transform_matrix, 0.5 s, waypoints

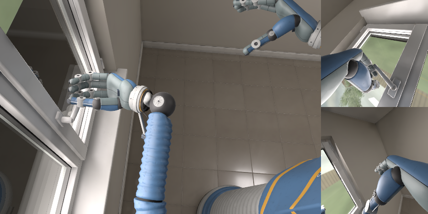R 670 -98 1665, 59 64 -49, 80 -53 27, 154, tips 26 -17 196, 37 167 199, 7 168 200, -22 168 194. L 883 493 1531, 54 84 10, -74 41 53, 19, tips 27 -52 198, 35 -95 199, 7 -98 199, -22 -99 194. Camera 392 572 2264, 33 -34 -88, -66 -75 4
right matrix: 0.083 0.800 0.594 0.670 0.551 -0.534 0.642 -0.098 0.830 0.274 -0.485 1.665; gripper: 0.154; thumb: 0.026 -0.017 0.196; index: 0.037 0.167 0.199; middle: 0.007 0.168 0.200; ring: -0.022 0.168 0.194
left matrix: -0.407 -0.739 0.536 0.883 0.359 0.410 0.838 0.493 -0.840 0.534 0.098 1.531; gripper: 0.019; thumb: 0.027 -0.052 0.198; index: 0.035 -0.095 0.199; middle: 0.007 -0.098 0.199; ring: -0.022 -0.099 0.194

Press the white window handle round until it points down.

right matrix: 0.082 0.801 0.593 0.672 0.552 -0.532 0.642 -0.096 0.830 0.274 -0.486 1.663
left matrix: -0.584 -0.530 0.615 0.864 0.610 0.213 0.763 0.515 -0.536 0.821 0.199 1.471; gripper: 0.022; index: 0.038 -0.101 0.200; middle: 0.007 -0.098 0.200; ring: -0.022 -0.098 0.193
